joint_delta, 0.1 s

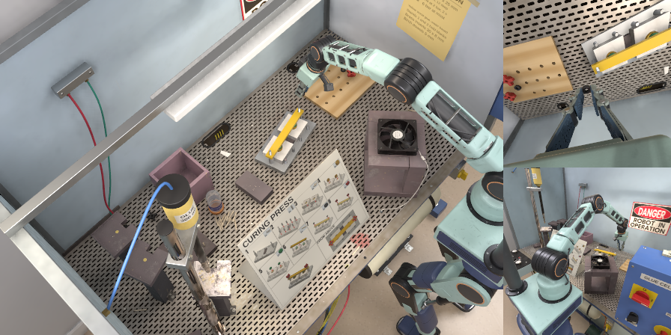R joints -10 56 -19 66 25 42 -17, 749 6 149, 32 2 -95, -6 100 0, 18. Torso joints 375. Base. Camera -115 907 1746, 42 -30 -86, -70 -71 -9

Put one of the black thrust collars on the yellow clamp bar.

R458477483529492501551482 B500500500
